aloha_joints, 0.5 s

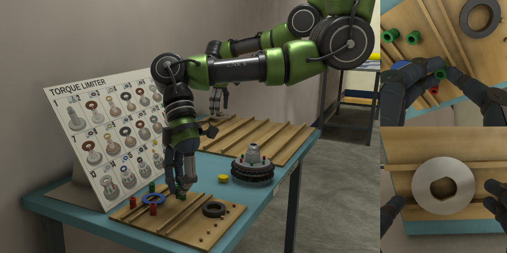R joints 1 22 55 -41 -78 -84, 584 -301 56, 0 0 -100, -3 100 0, 95, tips 0 -57 145, 12 56 147, -12 56 147. L joints 25 -3 88 -35 -102 -61, 358 422 61, 5 3 -100, -82 57 -2, 3, tips 0 10 144, 12 -9 146, -12 -10 146. Torso joints 838. Base. Camera 14 1018 392, 46 -85 -28, -88 -47 0
[0.441, -0.047, 1.533, -0.613, -1.785, -1.064, 0.02, 0.000, 0.010, 0.144, 0.012, -0.009, 0.146, -0.012, -0.010, 0.146, 0.023, 0.382, 0.959, -0.712, -1.360, -1.460, 0.76, 0.000, -0.057, 0.145, 0.012, 0.056, 0.147, -0.012, 0.056, 0.147, 0.838, 0.000, 0.000, 0.000]

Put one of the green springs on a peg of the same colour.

[0.022, -0.319, 1.918, -0.642, -1.799, -1.107, 0.00, 0.000, 0.003, 0.142, 0.012, -0.004, 0.144, -0.012, -0.004, 0.144, 0.022, 0.384, 0.955, -0.712, -1.359, -1.458, 0.75, 0.000, -0.057, 0.145, 0.012, 0.055, 0.147, -0.012, 0.056, 0.147, 0.838, 0.000, 0.000, 0.000]
